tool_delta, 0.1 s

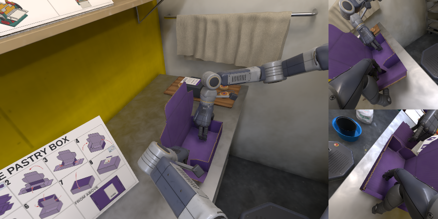R 132 609 611, 14 96 25, -51 28 -81, 88, tips 15 -5 125, 23 100 125, 7 97 125, -10 40 66, -22 39 60. L -6 571 374, 0 100 0, -42 0 -91, 31, tips 16 -15 107, 16 -78 107, 6 -44 74, -10 -40 66, -22 -39 60. Base. Camera 640, -7 61 79, 99 12 0

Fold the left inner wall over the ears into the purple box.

R501500517507501500507t500500500i501499500m497517499r500500500l500500500 L499472477503500500499t500500500m500500500r500500500l500500500 B500500500
